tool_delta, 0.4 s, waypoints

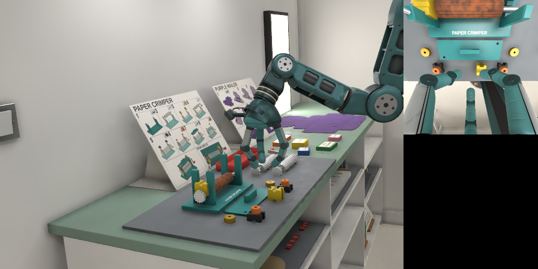R 140 292 1075, 0 100 0, 86 0 51, 40, tips 0 -28 152, 25 14 152, -24 14 152. Base. Camera 1277, -1 19 98, 100 7 0

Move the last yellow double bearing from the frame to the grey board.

R548375469500500500501t500500500i500500500m499501500
